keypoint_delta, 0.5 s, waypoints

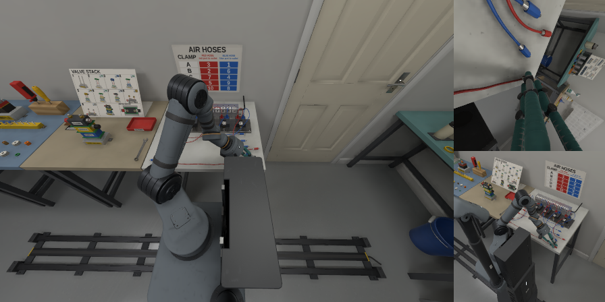R 143 669 448, 70 71 -1, 36 -34 87, 22. Base. Head -89 52. Camera 1548, 0 79 62, 100 0 0

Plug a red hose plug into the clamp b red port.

R503510500501501501501501501 B500500500 E501500
